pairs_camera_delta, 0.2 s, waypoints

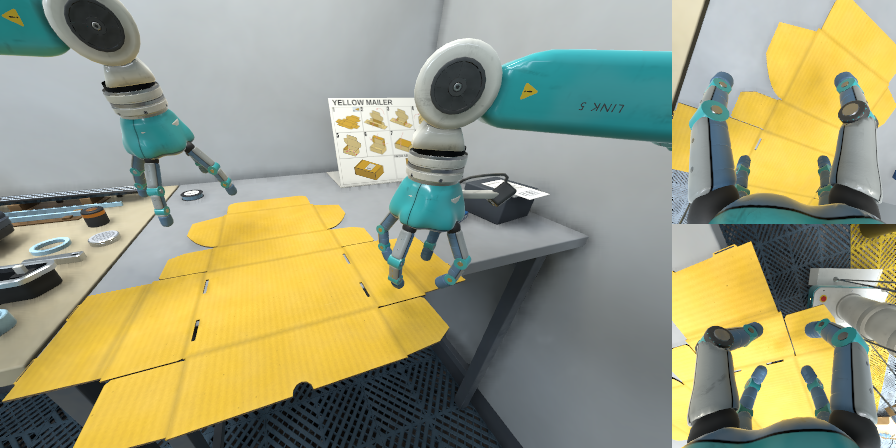R 108 58 325, -1 88 48, -70 34 -63, 63, tips 0 -38 123, 38 0 123, 0 39 123, -38 0 123. L -251 -57 394, 1 72 69, -3 -69 72, 126, tips 0 73 123, 73 0 123, 0 -72 123, -73 0 123. Base. Head 0 29. Camera 1089, 0 -88 -48

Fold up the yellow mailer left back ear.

R: position x=-1 y=+1 z=+2 rotation rx=-0.3 ry=-0.3 rz=-0.2 grip=+1 index index_x=+0 index_y=+0 index_z=+0 middle middle_x=+0 middle_y=+0 middle_z=+0 ring ring_x=+0 ring_y=+0 ring_z=+0 | L: position x=-2 y=+1 z=+1 rotation rx=+0.1 ry=+0.0 rz=-0.2 grip=-1 thumb thumb_x=+0 thumb_y=+0 thumb_z=+0 middle middle_x=+0 middle_y=+0 middle_z=+0 | base forward=-5 left=-2 turn_left=+1.0 | head pan=-0.1 tilt=+0.0
